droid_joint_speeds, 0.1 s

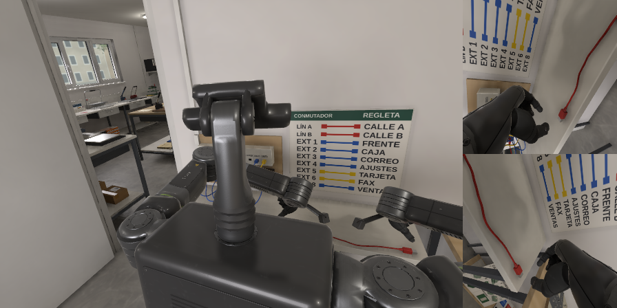R joints 100 70 -102 128 39 -80 42, 463 -353 925, 12 -53 -84, 98 20 1, 13, tips 15 27 124, 15 67 125, 6 43 74, -10 40 66, -21 39 59. L joints 101 8 -100 106 52 -106 73, 461 22 926, 11 55 -83, -98 19 0, 13, tips 15 -27 124, 15 -67 125, 7 -44 75, -10 -40 66, -21 -39 60. Torso joints 245. Base. Camera -254 -143 1456, 84 40 -36, 40 -91 -10

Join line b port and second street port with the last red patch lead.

[-0.10, -0.18, -0.01, -0.18, 0.05, -0.20, 0.34, 0.86, 0.000, 0.000, 0.000, 0.000, 0.000, 0.000, 0.000, 0.000, 0.000, 0.000, 0.000, 0.000, 0.000, 0.000, 0.000, -0.03, -0.15, -0.14, -0.30, 0.18, -0.01, 0.26, 0.86, 0.000, 0.000, 0.000, 0.000, 0.000, 0.000, 0.000, 0.000, 0.000, 0.000, 0.000, 0.000, 0.000, 0.000, 0.000, -0.004, 0.000, 0.000, 0.00]
